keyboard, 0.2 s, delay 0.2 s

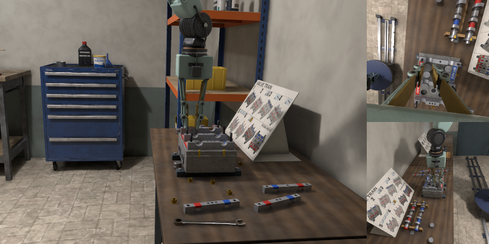R 39 280 1176, 0 100 0, 99 0 13, 26. Base. Camera 427, 1 23 97, 100 -3 0

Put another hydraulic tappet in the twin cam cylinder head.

> d1 f4 w1 x9
